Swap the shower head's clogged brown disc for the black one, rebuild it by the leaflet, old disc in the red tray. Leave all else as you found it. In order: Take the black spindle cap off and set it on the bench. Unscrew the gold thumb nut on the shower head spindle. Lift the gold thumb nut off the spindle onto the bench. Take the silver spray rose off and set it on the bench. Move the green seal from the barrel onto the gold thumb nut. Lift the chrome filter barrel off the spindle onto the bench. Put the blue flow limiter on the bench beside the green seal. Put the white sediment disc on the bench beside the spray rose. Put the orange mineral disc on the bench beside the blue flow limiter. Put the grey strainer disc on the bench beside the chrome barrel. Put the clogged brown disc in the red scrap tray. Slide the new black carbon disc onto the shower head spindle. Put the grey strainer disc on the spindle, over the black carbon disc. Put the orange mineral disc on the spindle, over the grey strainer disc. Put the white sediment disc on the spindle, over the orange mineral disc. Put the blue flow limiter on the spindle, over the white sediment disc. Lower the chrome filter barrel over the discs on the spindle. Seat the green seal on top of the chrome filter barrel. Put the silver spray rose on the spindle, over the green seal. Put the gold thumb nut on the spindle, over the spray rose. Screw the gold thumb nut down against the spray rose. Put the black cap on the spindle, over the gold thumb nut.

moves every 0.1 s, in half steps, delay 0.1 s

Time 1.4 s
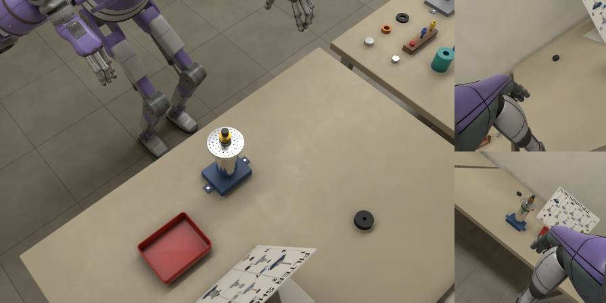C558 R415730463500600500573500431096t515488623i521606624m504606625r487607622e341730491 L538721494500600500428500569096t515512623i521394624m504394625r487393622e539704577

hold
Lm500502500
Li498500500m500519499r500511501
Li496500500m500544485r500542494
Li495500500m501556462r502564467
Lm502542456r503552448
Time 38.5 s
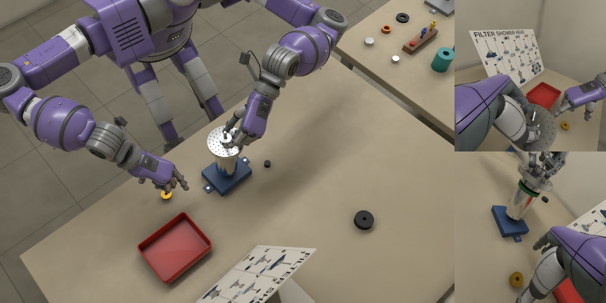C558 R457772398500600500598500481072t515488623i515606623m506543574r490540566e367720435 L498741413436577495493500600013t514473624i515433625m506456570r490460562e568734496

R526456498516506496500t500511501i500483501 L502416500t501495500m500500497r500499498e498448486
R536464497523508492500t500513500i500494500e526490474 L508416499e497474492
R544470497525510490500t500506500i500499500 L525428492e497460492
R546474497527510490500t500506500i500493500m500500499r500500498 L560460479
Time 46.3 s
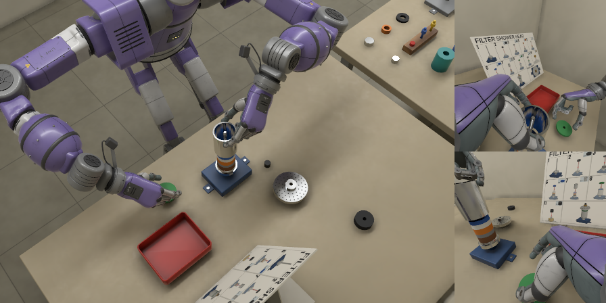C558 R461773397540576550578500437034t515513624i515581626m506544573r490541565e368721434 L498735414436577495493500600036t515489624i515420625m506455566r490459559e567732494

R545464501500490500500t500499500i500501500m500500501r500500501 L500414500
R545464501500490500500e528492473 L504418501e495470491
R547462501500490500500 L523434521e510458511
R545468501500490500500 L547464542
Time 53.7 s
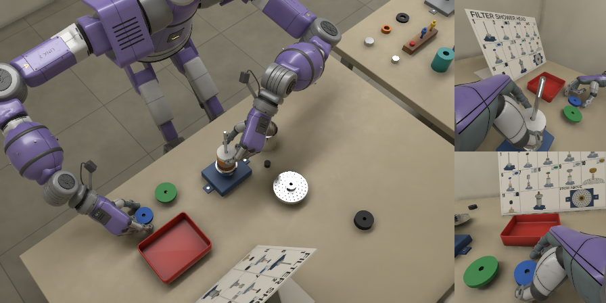C558 R442787382553577536556500417038t515511625i515584625m506543573r490540565e362726441 L498760414436577496493500600026t515482624i515425625m506456569r490459561e565749500

R519454505500496500500t501507500i501494500m500500499r500500499 L500428500e506456483
R534450511500490500500t501501500i501499500m500500501r500500501 L500418500e503454481
R549458515500484500500t501502500i501498500m500500501 L500418500e501454480
R559466517500482500500t500498500m500500501r500500501 L504418501e502452484
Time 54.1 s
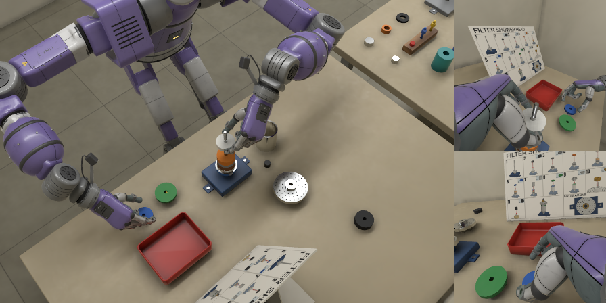C558 R447778384552577538560500420034t515514625i515581625m506543574r490540566e363724440 L498744414436577495493500600026t515482624i515425625m506456567r490458560e566739496

R563468519500480500500i500499500 L510416502
R564468521500480500500 L527436506
R566468520500480500500e531484465 L561472515e507486505
R564468521500482500500e533486467 L584512520500498500500e534514552
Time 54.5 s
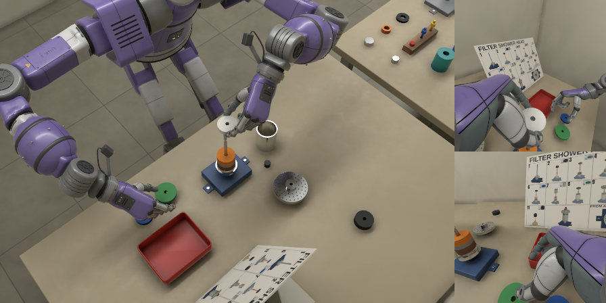C558 R460771388545577546571500430035t515513625i515581625m506543575r490540566e370720432 L502729415436577496493500600026t515482624i515425625m506456567r490458560e568732496

R562470521502482500500 L580548522498492502500
R563466519500482498500 L566570520498488502500
R562470519500480500500 L557582516500486500500
R564470521500480500500 L557588514502486500500
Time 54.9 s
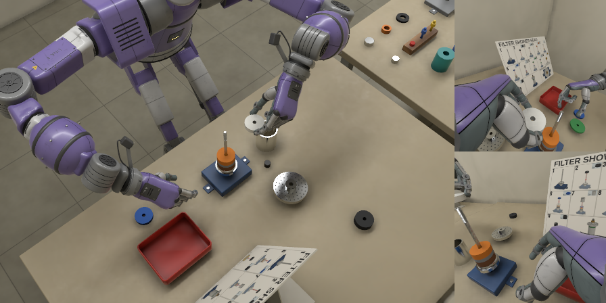C558 R474764393538577552581500441035t515512625i515581625m506543575r490540566e378715425 L519740419436576491486500599026t515482624i515425625m506456567r490458560e574741510

R564470521500482500500 L555588516500488500500
R560474525500482500500 L553586516500488500500
R558484534500484498500 L553586516500486500500
R553498543500490498500 L553588514500486500500e504526556
